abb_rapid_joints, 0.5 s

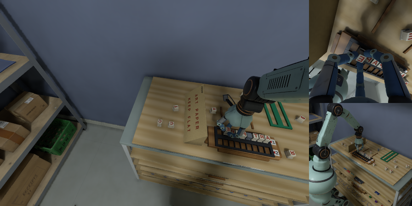R joints 4 14 117 1 40 86, 404 -29 930, 1 0 -100, -1 -100 0, 18, tips 0 -15 145, 17 8 146, -16 8 146. Torso joints 248. Base. Camera 48 225 1489, 61 12 -78, 20 -98 0
MoveAbsJ [3.9,14.0,116.6,0.8,39.6,85.8], vmax, fine, tool0;
g_MoveTo 18.4;
Set_thumb [0.0,-15.0,144.7];
Set_index [16.8,8.2,145.7];
Set_middle [-16.3,7.7,146.0];
Set_torso [247.9];
Set_base [0.0,0.0,0.0];

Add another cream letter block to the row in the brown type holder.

MoveAbsJ [4.0,15.3,116.7,0.9,38.3,85.2], vmax, fine, tool0;
g_MoveTo 3.5;
Set_thumb [0.0,-10.6,142.6];
Set_index [5.0,4.8,140.7];
Set_middle [-4.9,2.9,140.7];
